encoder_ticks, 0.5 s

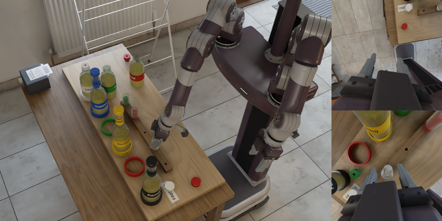R joints -28 44 57 51 -44 27 105, 491 -39 109, 27 -21 -94, -61 -79 0, 60. L joints 41 -2 31 121 24 27 -82, 305 347 336, 19 -8 -98, -35 -94 1, 60. Torso joints 867. Base. Camera 986 795 1478, -35 -53 -77, -86 51 4
1732,2546,2697,2626,1547,2350,3243,60,2512,2021,2401,3427,2321,2351,1110,60,867,0,0,2048

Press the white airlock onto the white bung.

1732,2582,2699,2596,1532,2342,3259,60,2513,2021,2401,3428,2321,2351,1109,60,868,0,0,2048
